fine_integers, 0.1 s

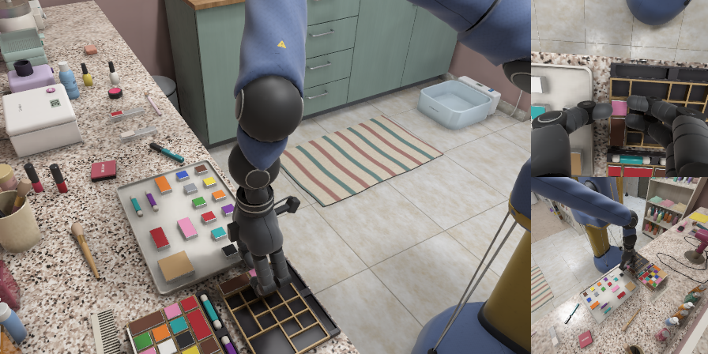R 633 -434 18, -1 -1 -100, 25 97 -1, 18, tips 0 -22 159, 15 19 160, -15 19 160. Base. Camera 966 -55 667, -53 -56 -64, -73 68 0
63308,-43424,1770,-3918,-31038,184,1849,0,-2156,15898,1517,1943,16013,-1517,1944,16014,0,0,0

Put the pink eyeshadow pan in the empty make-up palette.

63302,-43462,1738,-3922,-31039,179,1846,0,-2256,15898,1517,2043,16013,-1517,2044,16014,0,0,0
